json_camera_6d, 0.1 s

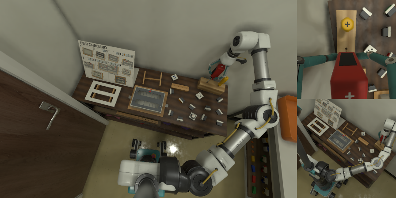R 456 -172 876, 1 36 93, -77 60 -22, 39, tips 0 -27 198, 24 14 199, -19 12 197. Base. Camera 954, -1 -36 -93
{"arm": {"position": [0.456, -0.172, 0.876], "rotation": [0.643, 0.713, -0.279, -0.766, 0.603, -0.225], "gripper": 0.039, "thumb": [0.000, -0.027, 0.198], "index": [0.024, 0.014, 0.199], "middle": [-0.019, 0.012, 0.197]}, "base": [0.000, 0.000, 0.000]}

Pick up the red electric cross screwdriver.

{"arm": {"position": [0.439, -0.173, 0.857], "rotation": [0.800, 0.558, -0.221, -0.601, 0.748, -0.283], "gripper": 0.024, "thumb": [0.000, 0.005, 0.187], "index": [-0.015, -0.015, 0.179], "middle": [0.016, -0.009, 0.181]}, "base": [0.000, 0.000, 0.000]}
